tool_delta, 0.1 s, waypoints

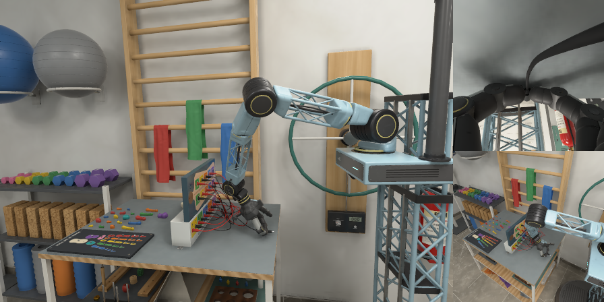R 167 587 1291, 53 85 1, 14 -10 98, 4, tips 0 -16 158, 30 121 161, 0 11 160, -30 121 160. Camera 1394, -1 15 99, 100 4 0

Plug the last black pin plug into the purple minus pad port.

R496501494500500500496t500502499i500494505m500495497r500492506
